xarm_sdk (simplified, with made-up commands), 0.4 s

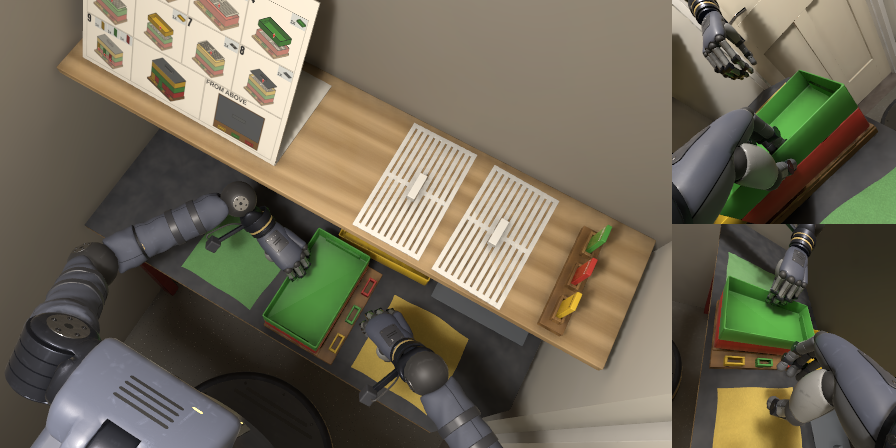R 387 -163 892, 0 0 -100, 50 87 0, 35, tips 15 22 125, 21 72 126, 4 72 126, -12 72 122, -27 74 109. L 440 75 809, -2 -27 -96, 23 94 -27, 0, tips 17 -39 124, 21 -53 126, 6 -50 126, -11 -48 120, -26 -48 109. Base. Camera 160 -166 2115, 31 16 -94, 51 -86 3
right.set_servo_cartesian([387.1, -163.1, 891.8, -179.9, 0.1, 150.2])
right.set_gripper_position(309)
right.move_thumb(14.9, 21.9, 124.7)
right.move_index(21.2, 71.6, 125.8)
right.move_middle(3.6, 71.9, 125.5)
right.move_ring(-12.2, 72.0, 121.8)
right.move_little(-27.2, 73.7, 108.8)
left.set_servo_cartesian([440.4, 74.5, 808.6, -164.6, 2.4, 166.9])
left.set_gripper_position(0)
left.move_thumb(16.5, -39.3, 123.7)
left.move_index(21.1, -53.1, 125.5)
left.move_middle(5.6, -50.0, 125.6)
left.move_ring(-11.4, -47.9, 119.7)
left.move_little(-25.6, -48.3, 108.6)
base.move(0.0, 0.0, 0.0)

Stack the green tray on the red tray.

right.move_thumb(14.7, 22.0, 124.7)
right.move_middle(3.6, 72.0, 125.5)
right.move_ring(-12.2, 71.3, 121.7)
right.move_little(-28.0, 73.3, 109.5)
left.set_servo_cartesian([440.4, 74.6, 808.6, -164.5, 2.4, 166.9])
left.set_gripper_position(71)
left.move_thumb(16.1, -32.1, 124.0)
left.move_index(21.2, -61.0, 125.9)
left.move_middle(5.6, -58.8, 125.9)
left.move_ring(-11.4, -55.9, 119.8)
left.move_little(-25.9, -57.0, 109.0)
